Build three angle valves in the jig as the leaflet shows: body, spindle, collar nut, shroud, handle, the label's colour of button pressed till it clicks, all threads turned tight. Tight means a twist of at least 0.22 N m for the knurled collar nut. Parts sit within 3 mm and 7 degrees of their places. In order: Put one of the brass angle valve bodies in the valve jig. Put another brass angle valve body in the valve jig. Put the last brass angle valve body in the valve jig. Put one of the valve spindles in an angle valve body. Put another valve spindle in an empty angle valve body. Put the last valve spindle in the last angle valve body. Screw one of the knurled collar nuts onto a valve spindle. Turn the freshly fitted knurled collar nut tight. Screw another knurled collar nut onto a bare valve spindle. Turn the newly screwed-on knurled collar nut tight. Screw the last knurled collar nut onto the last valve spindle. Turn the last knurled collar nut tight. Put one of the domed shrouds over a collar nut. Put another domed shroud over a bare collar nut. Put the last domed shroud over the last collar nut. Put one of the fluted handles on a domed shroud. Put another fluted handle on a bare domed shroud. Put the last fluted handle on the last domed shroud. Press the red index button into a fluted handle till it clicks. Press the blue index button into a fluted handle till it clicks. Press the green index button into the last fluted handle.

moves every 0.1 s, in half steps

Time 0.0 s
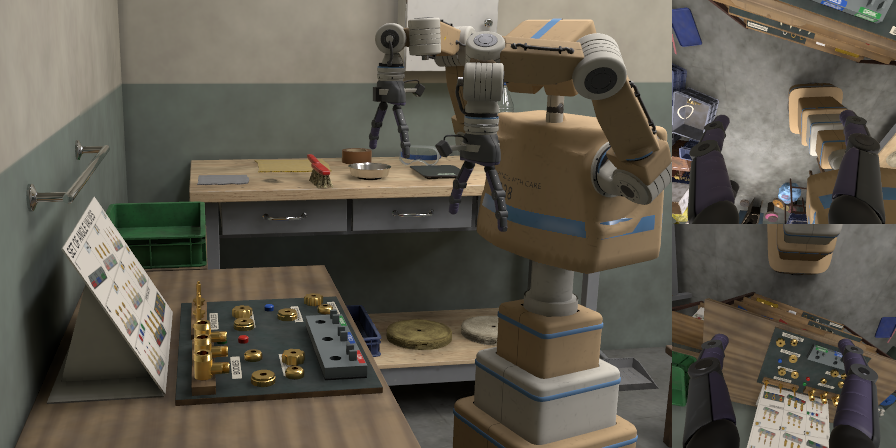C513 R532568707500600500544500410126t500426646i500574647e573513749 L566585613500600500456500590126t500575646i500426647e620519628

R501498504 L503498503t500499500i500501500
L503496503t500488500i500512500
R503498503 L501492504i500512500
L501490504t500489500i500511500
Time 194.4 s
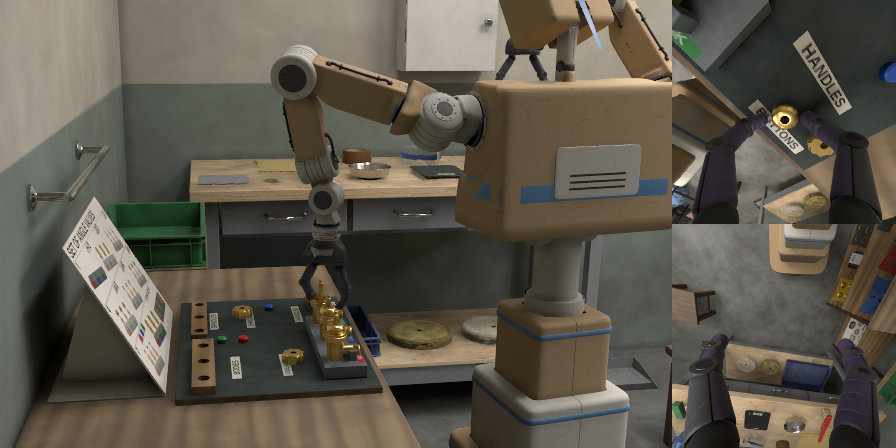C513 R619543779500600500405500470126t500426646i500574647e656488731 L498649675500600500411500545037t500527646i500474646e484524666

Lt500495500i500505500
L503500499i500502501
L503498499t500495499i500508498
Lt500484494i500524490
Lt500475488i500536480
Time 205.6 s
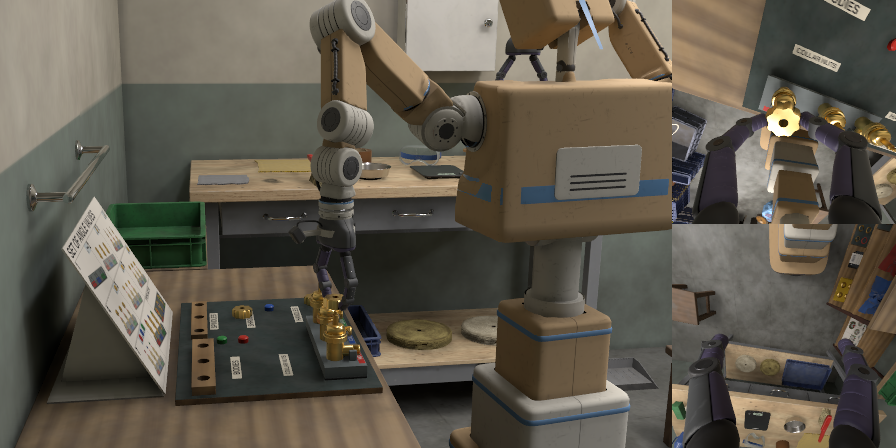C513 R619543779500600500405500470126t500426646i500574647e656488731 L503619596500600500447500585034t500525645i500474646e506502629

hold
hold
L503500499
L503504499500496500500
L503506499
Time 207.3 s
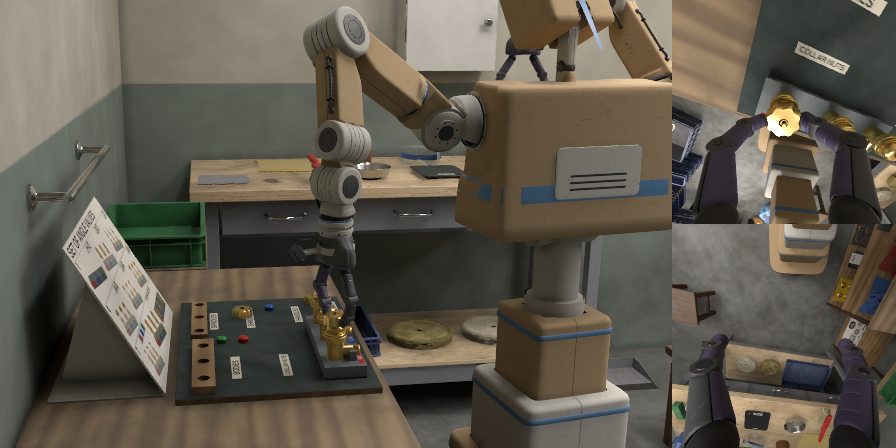C513 R619543778500600500405500470126t500426646i500574647e656488731 L503627596500600500445500584034t500525645i500474646e504508625

hold
L503498499
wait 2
L503498499500498500500t500486496i500521493
L503496499t500499500i500501500
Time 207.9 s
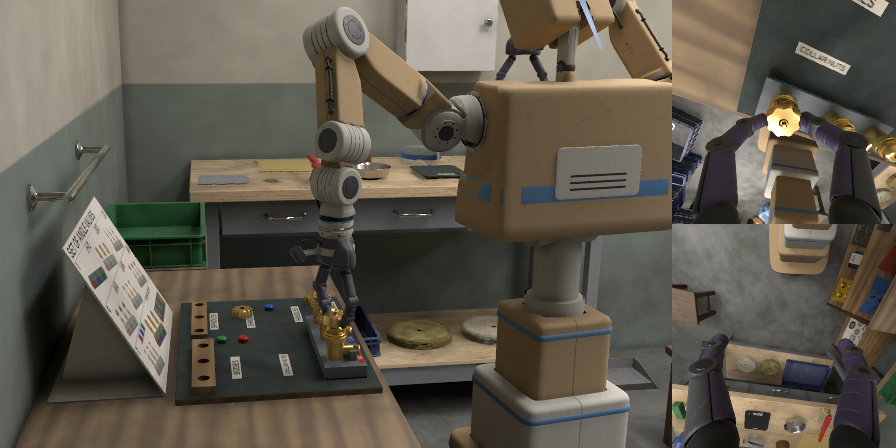C513 R619543778500600500405500470126t500426646i500574647e656488731 L503627596500600500445500583035t500526645i500474646e503508625

Lt500502500i500498500
Lt500504500i500496500
Lt500506500i500494500
Lt500506500i500494500
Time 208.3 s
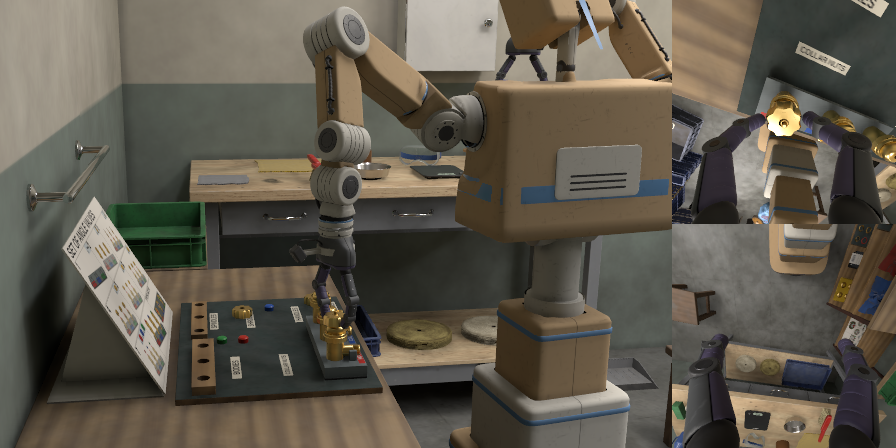C513 R619543778500600500405500470126t500426646i500574647e656488731 L503627596500600500445500583046t500531646i500469646e503508625

Li500496500
L503494499t500503500
L500474500
L496452507
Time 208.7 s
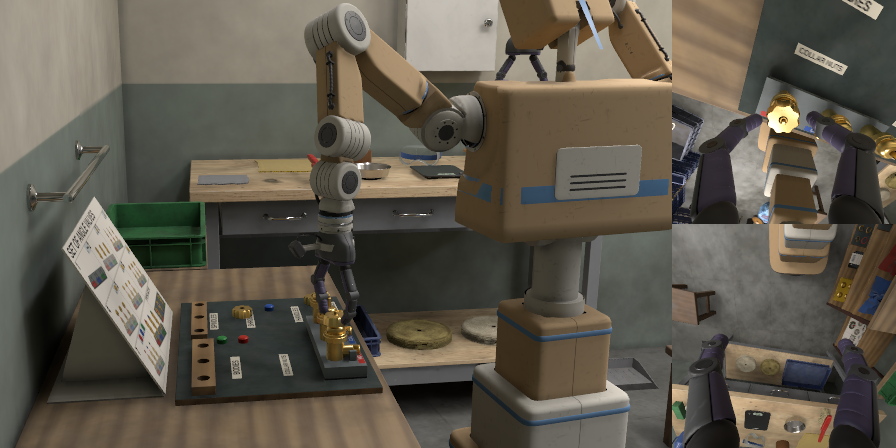C513 R619543778500600500405500470126t500426646i500574647e656488731 L503624596500600500445500583052t500535646i500466646e504507626

L482452530
L466466556500502500500
L451488575
L443506581i500499501
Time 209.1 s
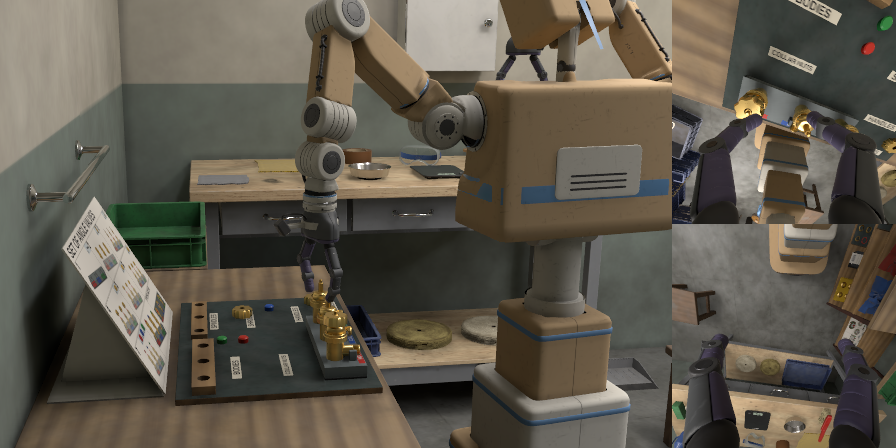C513 R619543779500600500405500470126t500426646i500574647e656488731 L494619609500600499445501584052t500535646i500466646e504500637

L443518583
L443522583
L445524581501502503500
L445528581
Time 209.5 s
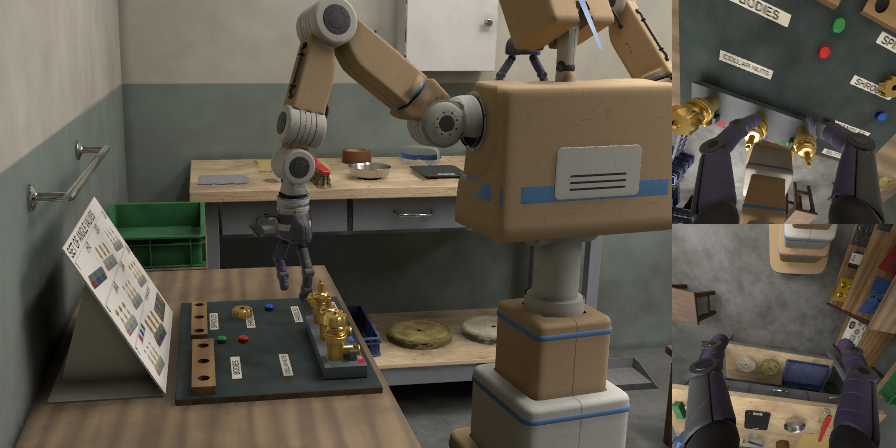C513 R619543778500600500405500470126t500426646i500574647e656488731 L482624627500600499446501584053t500535646i500465647e499502645

L445530581
L445532581
L445532581502502501500
L445532581
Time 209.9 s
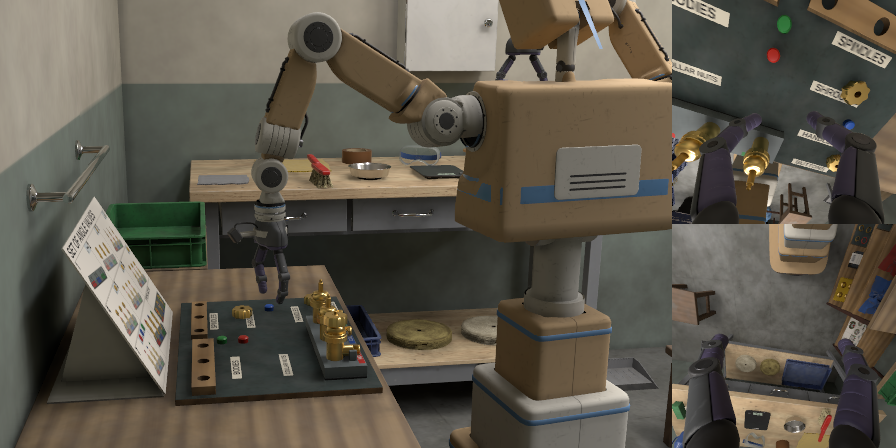C513 R619543779500600500405500470126t500426646i500574647e656488731 L470632644501600500447500585053t500535646i500465647e493508650

L446532579
L448532580
L449530574
L456526566
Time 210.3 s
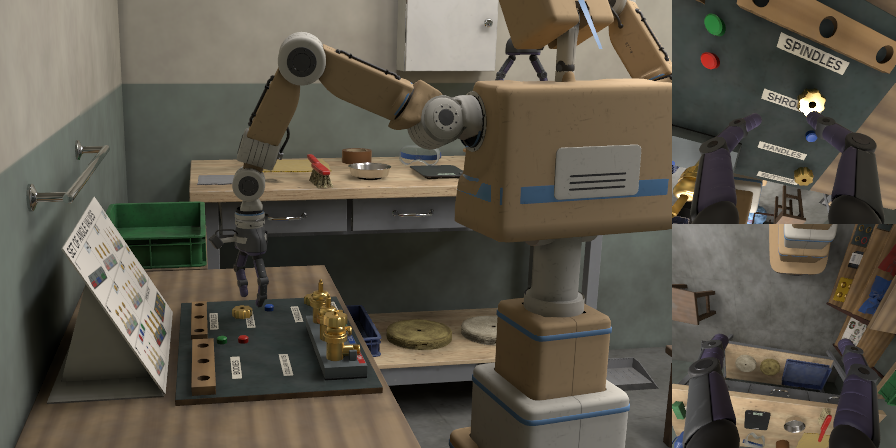C513 R619543779500600500405500470126t500426646i500574647e657488731 L458639661501600500447500585053t500535646i500465647e487517654

L468518549499502502500
L480510531
L488502517
L498500508
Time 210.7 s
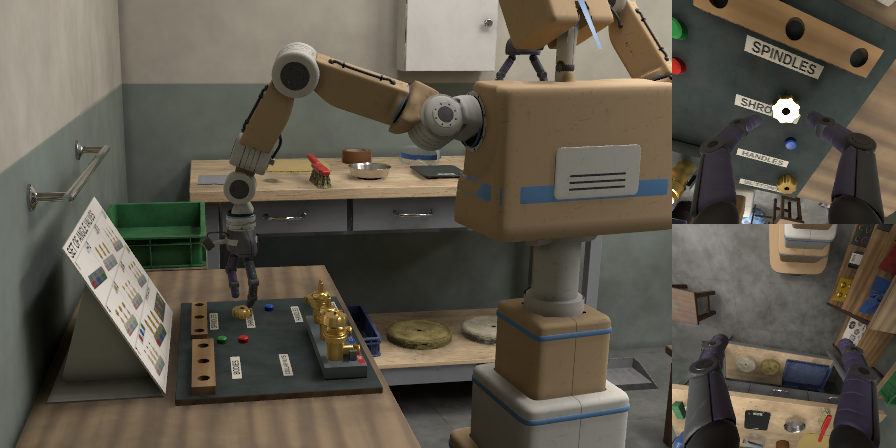C513 R619543779500600500405500470126t500426646i500574647e657488731 L454642667500600499447501585053t500535646i500465647e485523657

L501498503
hold
hold
L503496499
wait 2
L503508499
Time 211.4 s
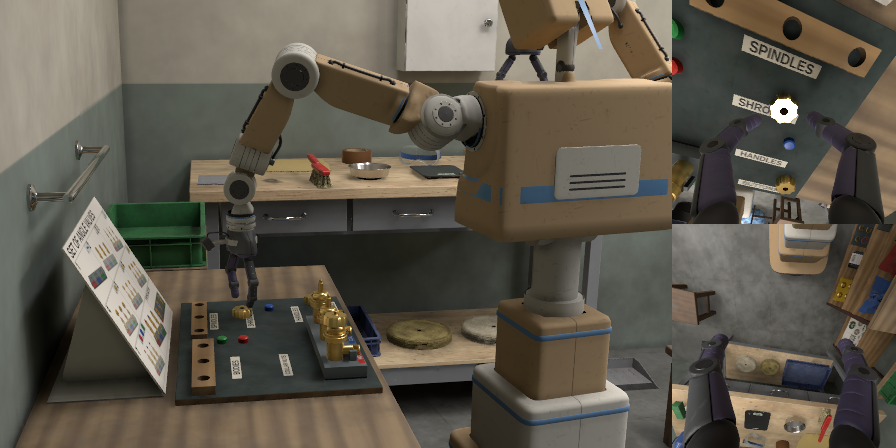C513 R619543779500600500405500470126t500426646i500574647e657488731 L454642667500600499447500585053t500535646i500465647e484523657

L503518497502500501500
L503524497
L501524498t500495501i500506500
L501518498t500489501i500512500
